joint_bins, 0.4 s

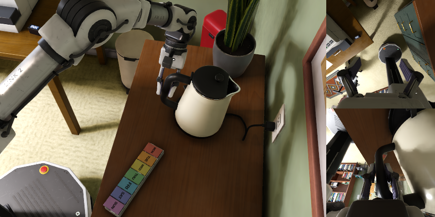R joints 120 3 66 -15 -83 -30, 587 -322 1034, -46 -22 -86, 54 -84 -8, 26. L joints 156 0 85 0 -71 0, 565 247 1254, 0 0 -100, 0 -100 0, 96. Torso joints 705. Camera 185 -747 1821, 37 41 -83, 73 -68 0

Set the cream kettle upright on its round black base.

117 118 107 134 118 127 1 128 128 128 128 128 128 255 128
